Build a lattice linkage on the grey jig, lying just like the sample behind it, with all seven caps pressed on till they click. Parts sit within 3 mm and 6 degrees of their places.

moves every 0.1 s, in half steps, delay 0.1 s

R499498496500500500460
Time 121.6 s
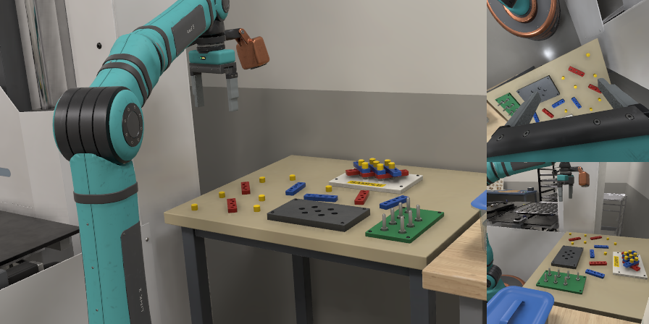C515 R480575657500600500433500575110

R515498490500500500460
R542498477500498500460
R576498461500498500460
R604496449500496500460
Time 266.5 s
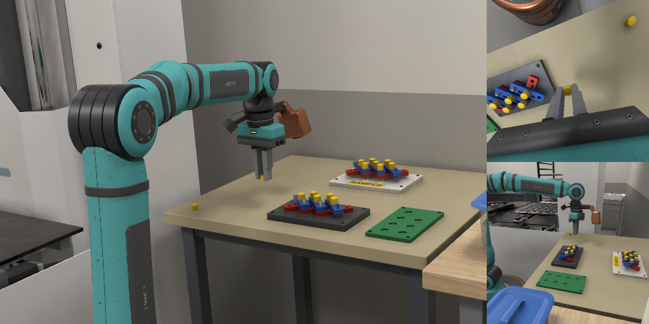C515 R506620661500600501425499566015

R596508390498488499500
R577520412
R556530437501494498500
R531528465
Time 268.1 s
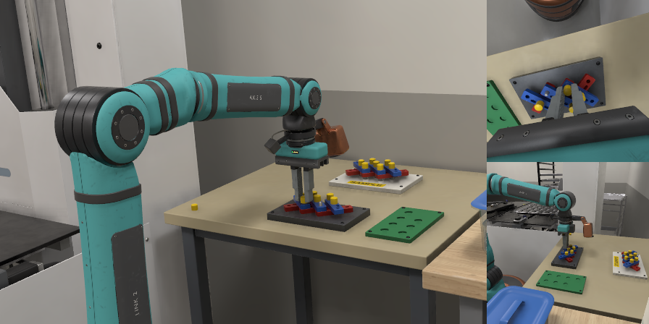C515 R525628640500600500419500559015

hold
R501498498500500500510
R501498498500500500509
hold
hold
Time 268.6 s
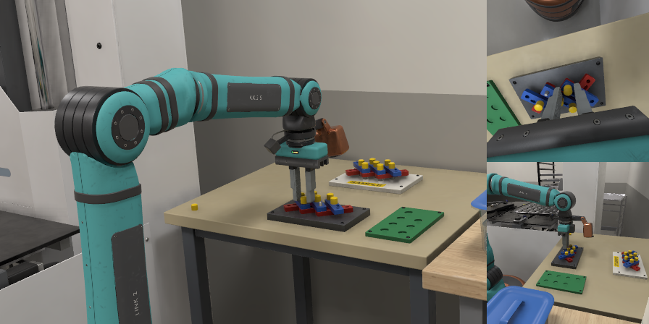C515 R525628640500600500419500559024

R491486502
R479466507
R453456520500504500500
R419462537500506500500
R391478552500510500510
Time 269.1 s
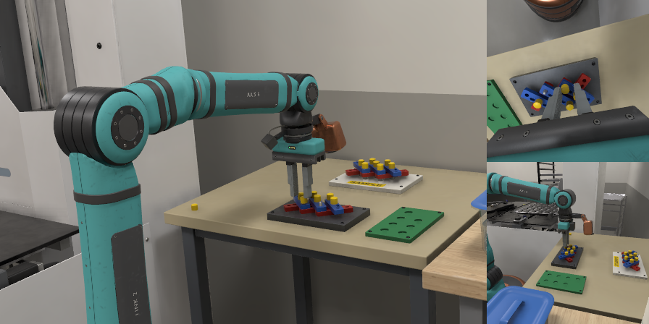C515 R523624641500600500420500559024

R375488560500512500500
R370494562500514500500
R368498562500516500500
R367498564500518500500
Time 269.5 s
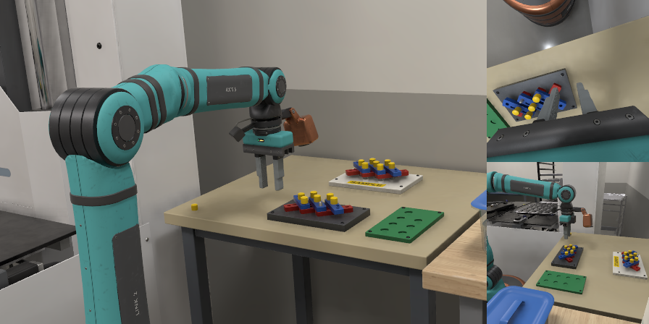C515 R505622650500600500423501564034

R367498564499518502500
R367498564501518502500
R368500562501516502500
R371510559502516501500
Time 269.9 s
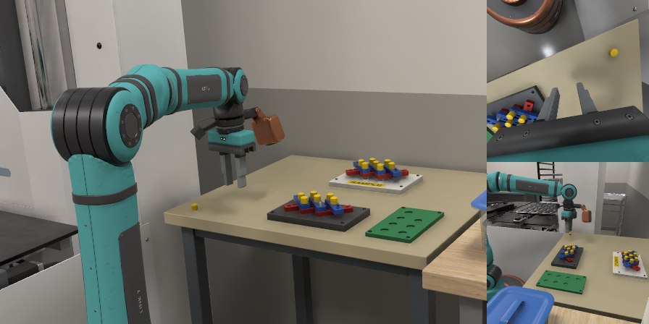C515 R484622660501600499430501571034

R378526556502514501500
R399544548499512502500
R430556534499508502500
R460552518
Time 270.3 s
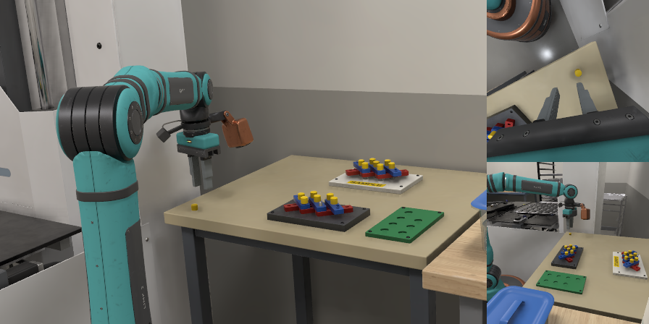C515 R465625670501600500436501577034

hold
hold
hold
R501500498
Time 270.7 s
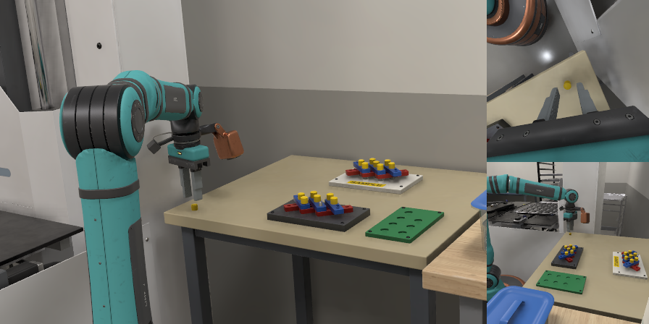C515 R460631672500600499437501578034

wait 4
R501498496
hold
hold
R501510496
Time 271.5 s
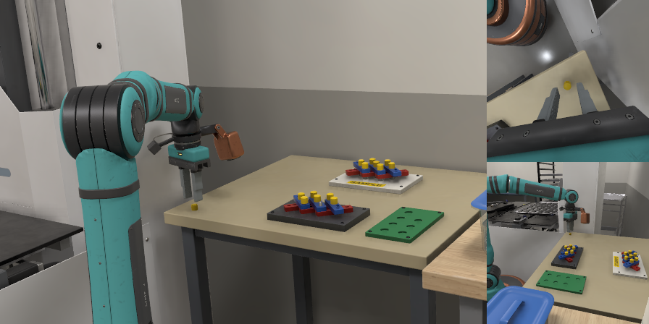C515 R460632672500600499437501578034

R503524497
R503532497
R502528499
R501518498
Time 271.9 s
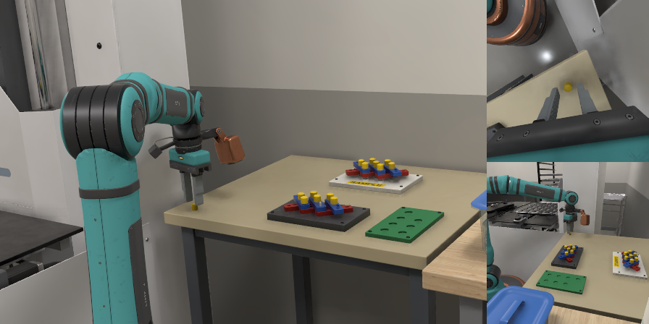C515 R460635672500600499437501578034

hold
hold
R499498496502500501466
hold
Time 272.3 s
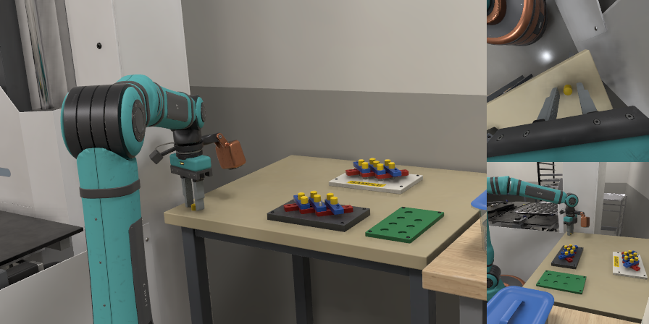C515 R460637672500600499437501578034

hold
hold
hold
hold
R503466497
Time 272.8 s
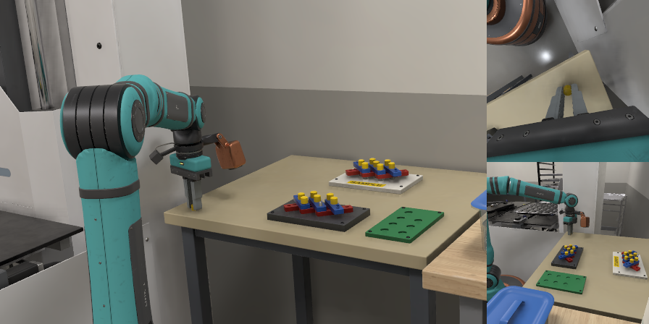C515 R460637672500600500437500578015

R508434494500498500500
R532406482500496500500
R560402465500492500500
R592422449500490500500
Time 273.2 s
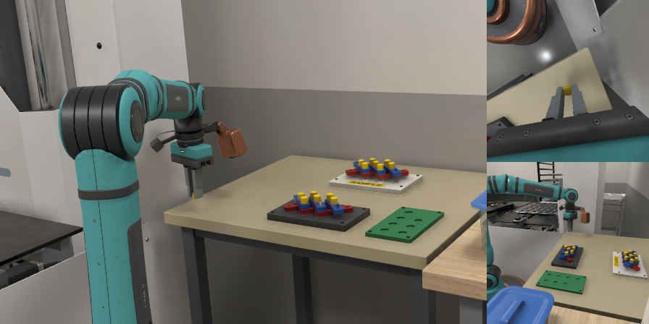C515 R463628671500600500436500577015

R614448437500488500500
R626474432501488498500
R631488429499486498500
R631496427499486498500
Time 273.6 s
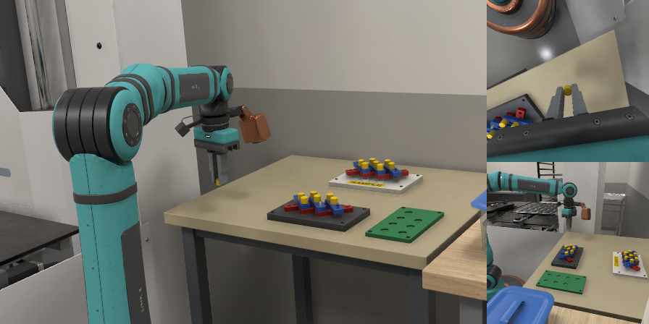C515 R480620662499600500431499573015

R634498426499486498500
R634500426501486498500
R636498427501486498500
R634498426501486498500
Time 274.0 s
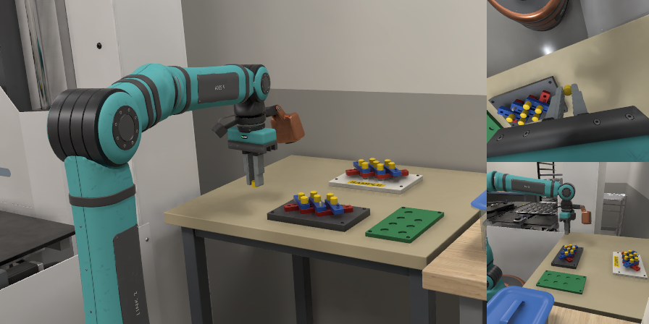C515 R501620651499600500426499567015

R634500426499486498500
R631504429499488498500
R626510432498488499500
R601522446
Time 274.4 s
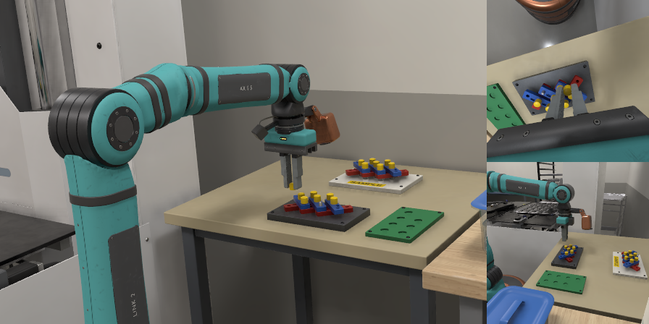C515 R522620640500600500421500562015

R572532460
R538528478
R518518488501498498500
hold
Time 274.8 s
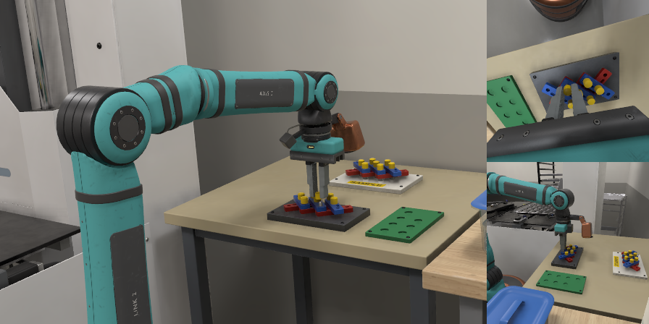C515 R533624634499600500420500560015

hold
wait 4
R498498501
hold
hold
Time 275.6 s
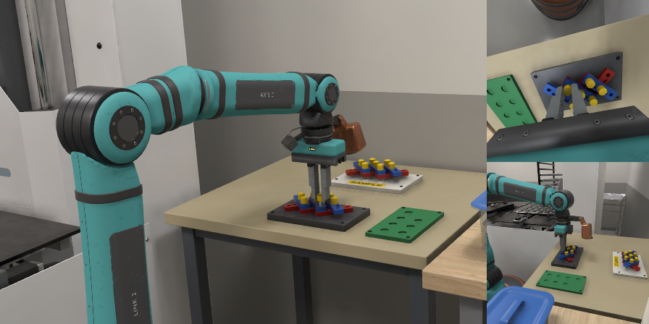C515 R534625634500600500419500559015

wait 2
R499500498
R499506498
R499512498
R499514498
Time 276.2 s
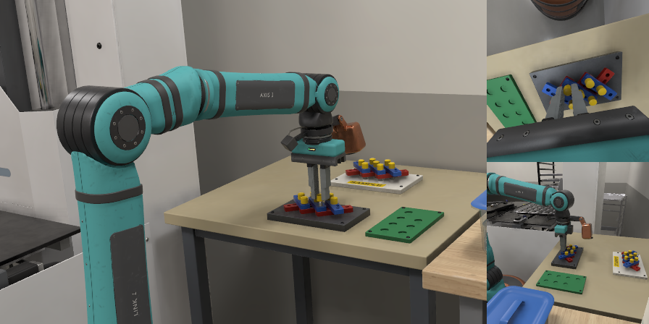C515 R534625634500600500419500559015

R499512498
hold
hold
R498498499
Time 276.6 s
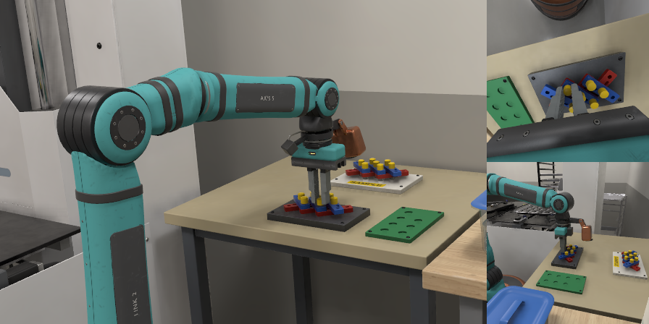C515 R534628634500600500419500559015

hold
hold
R499498498500500500510
R499498498500500500509
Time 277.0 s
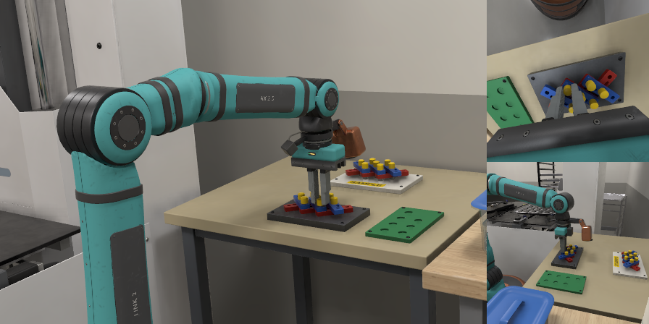C515 R534628634500600500419500559015

hold
hold
R498492499
R498484499
R500478500
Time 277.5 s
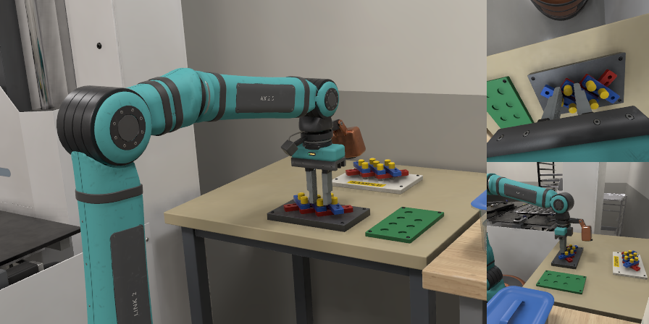C515 R534628634500600500419500559024

R501478498
R501484498
R499490498
hold
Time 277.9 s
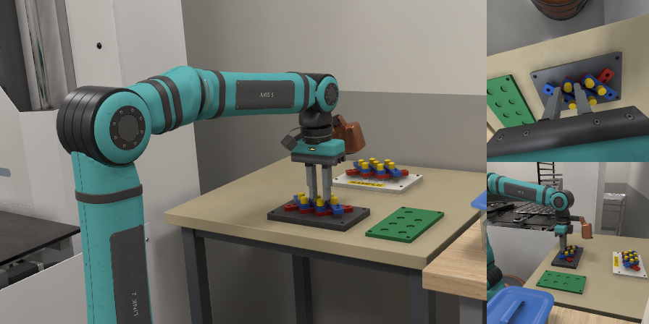C515 R534625634500600500419500559024

hold
R498496499500500500476
hold
hold
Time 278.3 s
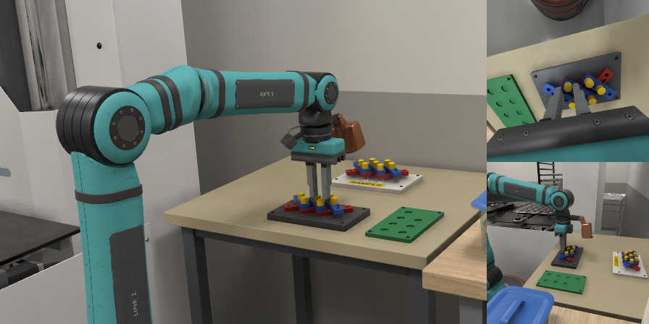C515 R534624634500600500419500559009

hold
R499502498
R499510498
R499518498
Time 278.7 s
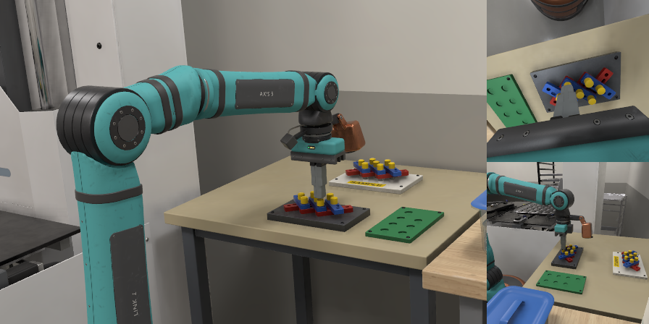C515 R534624634500600500419500559000

R501524498
R501522498
hold
hold
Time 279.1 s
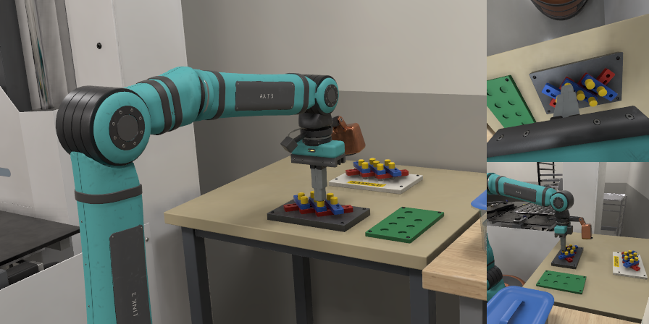C515 R534626634500600500419500559000

R498520499
hold
hold
R501506498
R502492499
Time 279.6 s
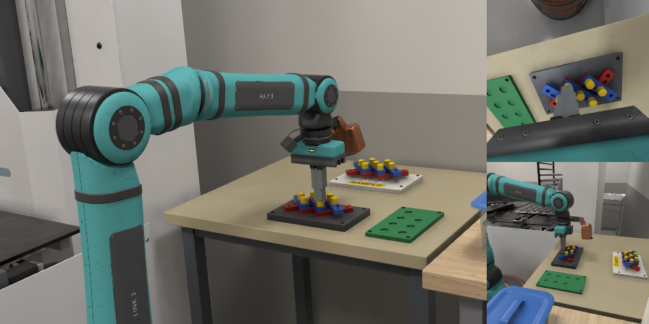C515 R534626634500600500419500559000

R515486500
R526482503
R536486504
R540494505
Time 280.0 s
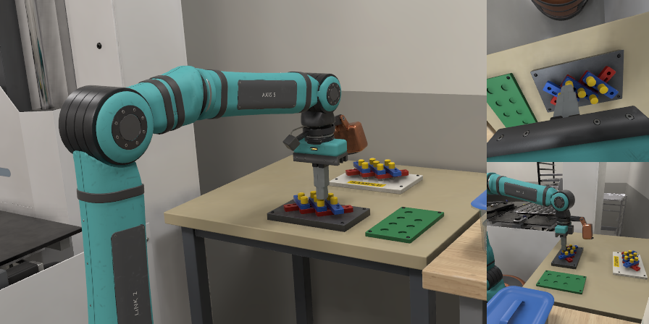C515 R536625634500600500419500559000

R530508503
R516514501
R506522500
R501524498
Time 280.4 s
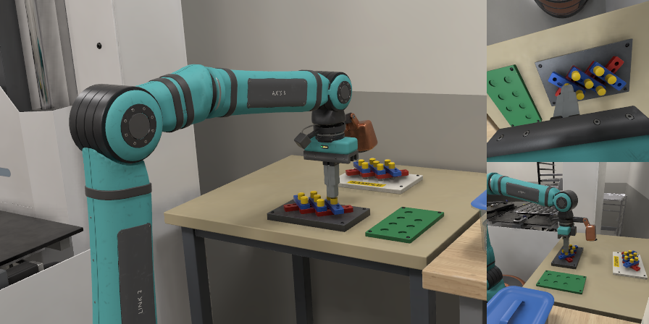C515 R541625635500600500419500559000

hold
R501522498
hold
hold
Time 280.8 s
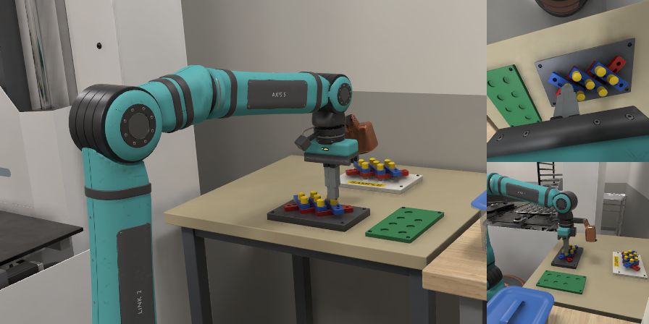C515 R541626635500600501419500559000

R500506500
R499492502
R496486513
R495482526
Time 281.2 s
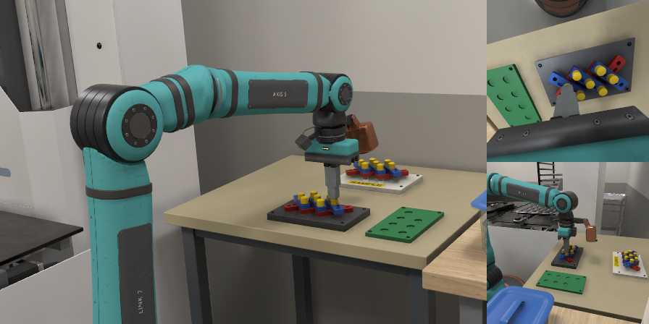C515 R541626635500600500419500559000

R491486537
R490494541
R493506531
R495516517
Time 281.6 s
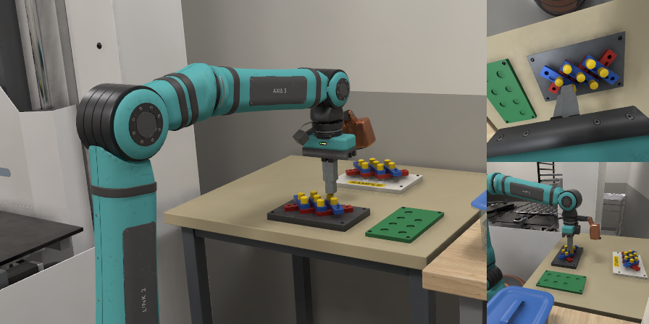C515 R540624641500600500419500559000

R498522506
R498524499
R498524499
hold
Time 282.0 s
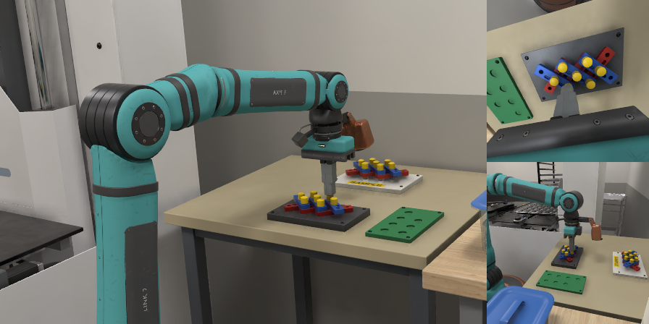C515 R540626642500600500419500559000

hold
hold
R500506500
R496492499
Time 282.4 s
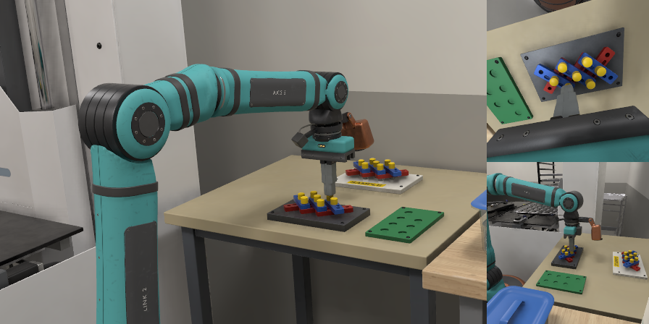C515 R540626642500600500419500559000

R485486496
R469482493
R457484490
R455494491
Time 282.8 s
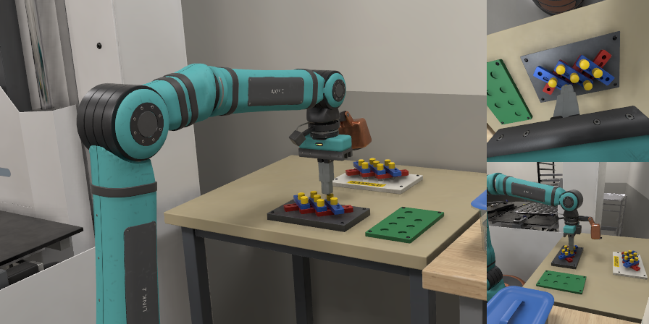C515 R537624642500600500419500559000

R467506493
R480516496
R492522498
R498524499
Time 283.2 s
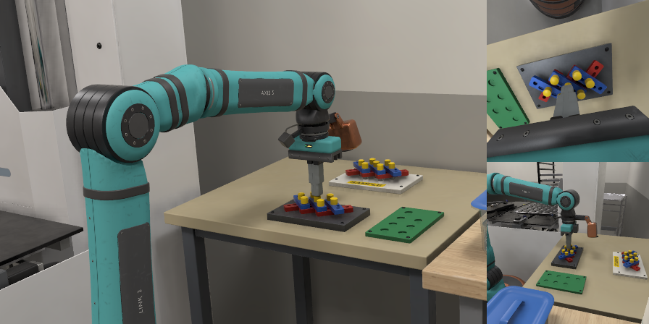C515 R533625641500600500419500559000

R499524498
hold
hold
hold
R500506500
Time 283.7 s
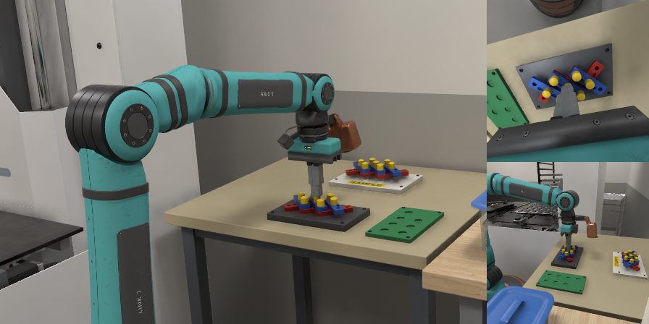C515 R532626641500600501419500559000

R499492502
R498486514
R494482527
R491486537
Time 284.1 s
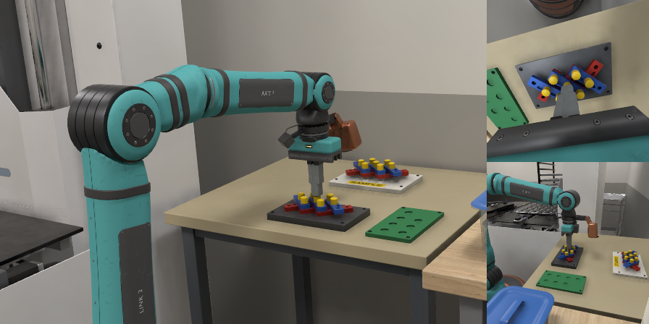C515 R533625642500600500419500559000

R490494541
R494506529
R498514516
R498522506
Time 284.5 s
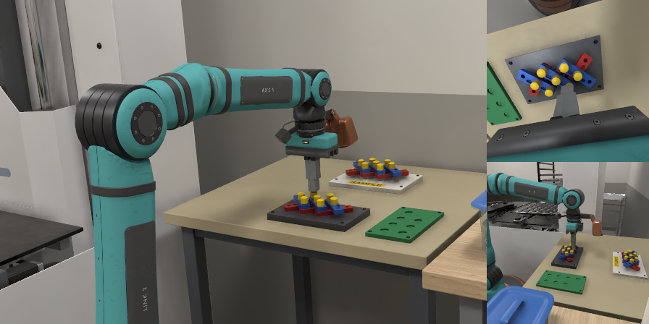C515 R531625648500600500419500559000

R498524499
R498524499
hold
hold
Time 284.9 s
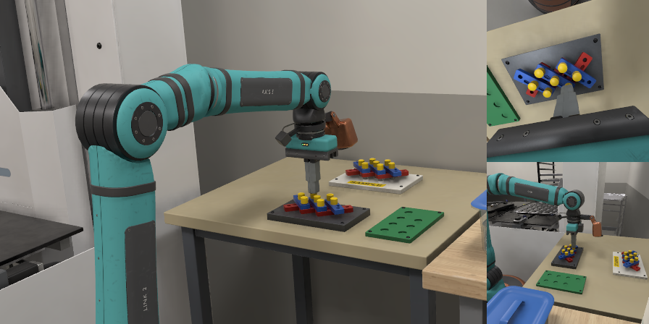C515 R531626648500600500419500559000

hold
R498506499
R496492499
R484486498
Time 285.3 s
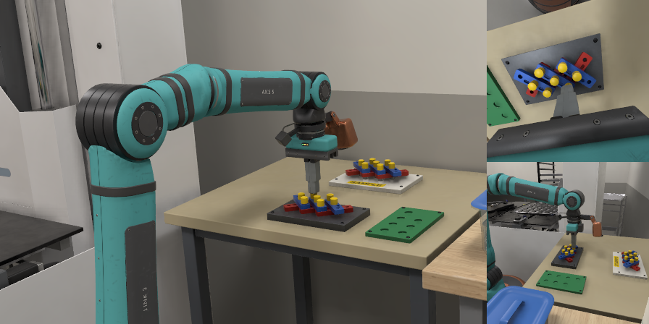C515 R531626649500600500419500559000

R471482494
R457486490
R455494489
R467506493
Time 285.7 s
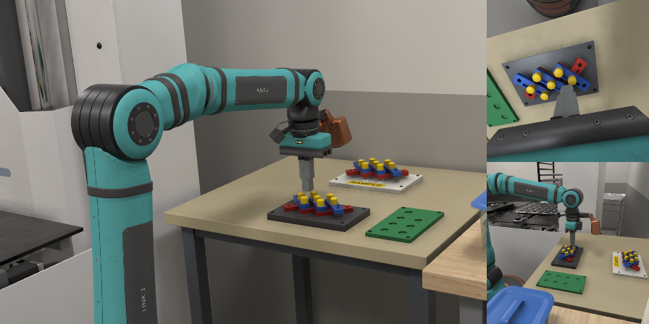C515 R527624648500600500419500559000

R480516496
R492522498
R498524499
R499524498
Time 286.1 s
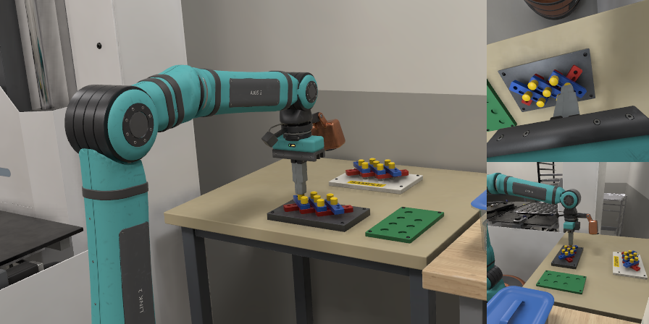C515 R524626647500600500419500559000

hold
hold
hold
R500506500
R501492496
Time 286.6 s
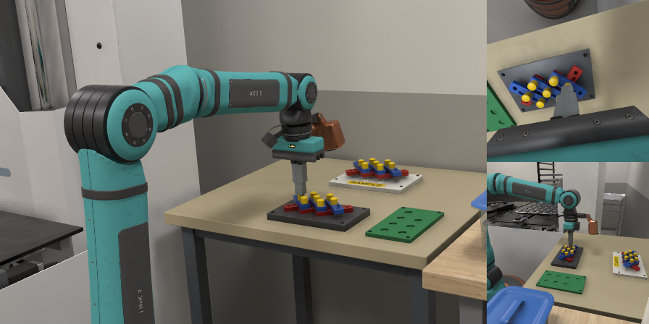C515 R524626647500600501419500559000

R502486484
R503482470
R504484457
R505494454
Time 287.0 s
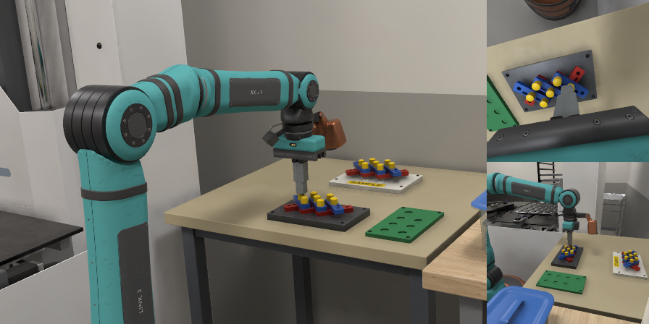C515 R524624645500600500419500559000

R504506466
R502516480
R500522492
R499524496
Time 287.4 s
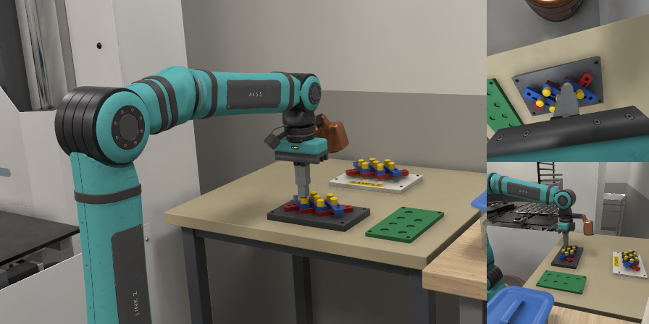C515 R525625640500600500419500559000

R501524498
hold
hold
hold
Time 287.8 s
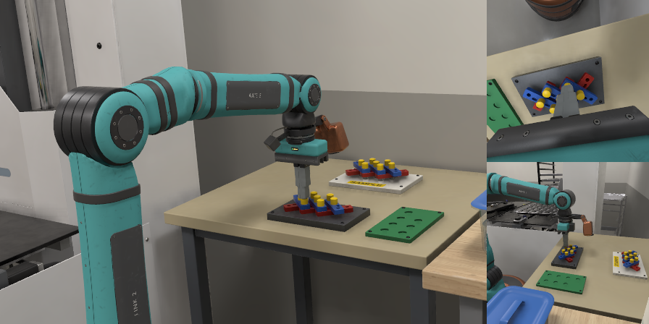C515 R525626640500600501419500559000

R498488499
R499452498
R502410494
R504376487501500498540
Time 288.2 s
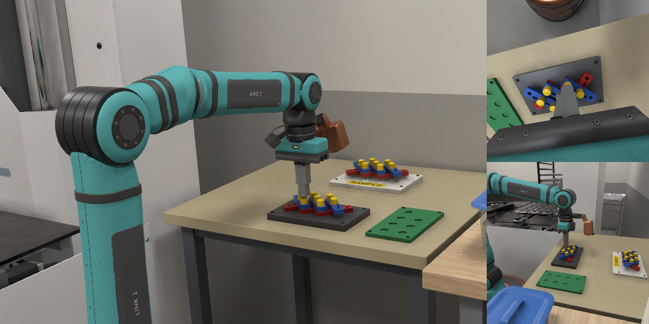C515 R525623640500600500419500559000

R512390474501500498540
R518424466500500500540
R515460469500500500540
R510480480500500500540
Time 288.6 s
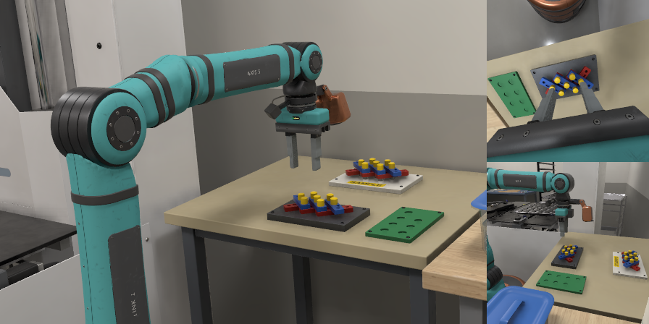C515 R527607637500600500419500559056

R503492490498500499523
hold
hold
R498498499500500500500
